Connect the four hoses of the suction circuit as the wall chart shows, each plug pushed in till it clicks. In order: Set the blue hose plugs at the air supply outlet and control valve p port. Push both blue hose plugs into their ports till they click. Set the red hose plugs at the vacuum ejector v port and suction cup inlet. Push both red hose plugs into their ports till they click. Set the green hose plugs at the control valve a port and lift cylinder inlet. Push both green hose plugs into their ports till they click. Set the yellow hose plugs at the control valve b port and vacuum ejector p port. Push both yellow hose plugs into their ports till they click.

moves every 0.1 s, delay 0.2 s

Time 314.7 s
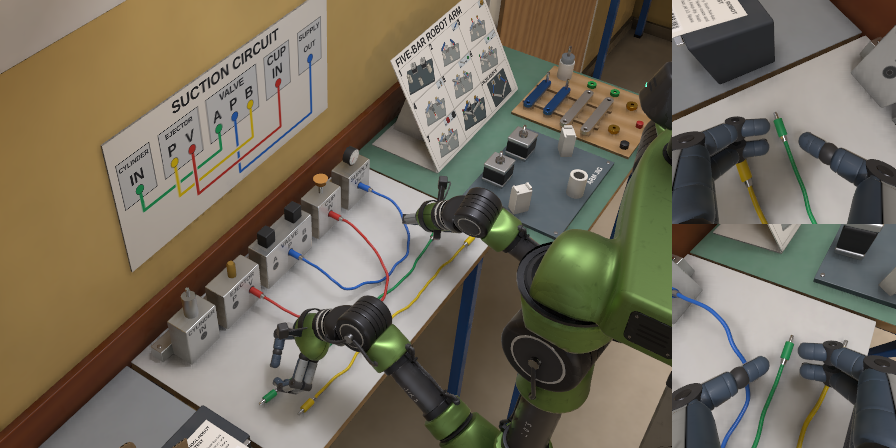C544 R551830595507577563600499491028t500477629i512522630m488522631e637822528 L469830494440577477465500594028t500523629i512478631m488479630e569822440

hold
hold
R501499502497501501500 L500501500501499498500
R501500504493502502500 L499502499502498496500
R502502507488505503500 L497506499504496492500
R502505509485506504500 L495509498505495490500
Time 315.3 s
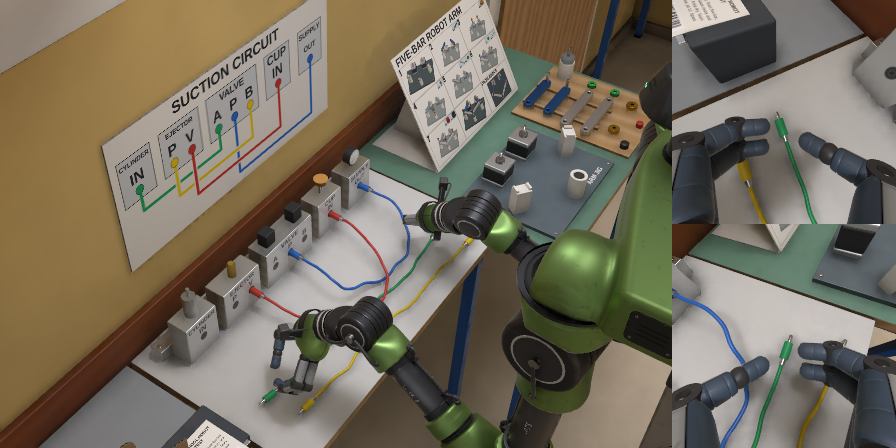C544 R551830595507577564599499490028t500477629i512522630m488522631e637822527 L469830494440577477464500593028t500523629i512478631m488479630e569822440

R502508508482507504500 L495511498506495488500
R501510506481507504500 L496511498507495488500
R501511504480508504500 L497512498507494488500
R501513502480508505500 L498513499507494488500
R501513502480508505500 L499513499507494487500
